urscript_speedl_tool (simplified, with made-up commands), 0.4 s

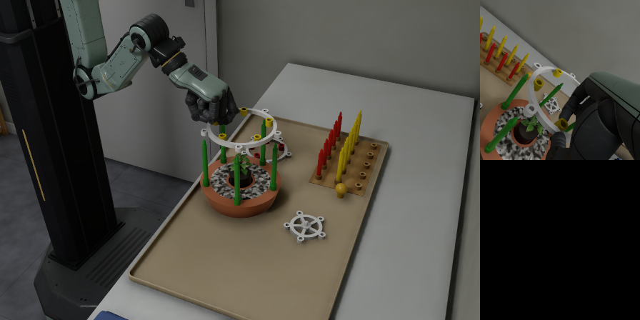R -61 689 1047, 10 99 -8, 90 -13 -41, 9, tips 22 36 128, 24 74 131, 8 54 76, -14 52 68. Base. Camera 907, 0 60 80, 100 0 0

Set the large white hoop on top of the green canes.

speedl(in_tool([0.019, -0.019, 0.019, 0.00, 0.01, 0.01]), a=5)
rq_move(255)
set_thumb([-0.001, -0.003, 0.001])
set_index([-0.001, 0.002, 0.002])
set_middle([0.000, 0.000, 0.000])
set_ring([0.000, 0.000, 0.000])
set_base([0.000, 0.000, 0.000])
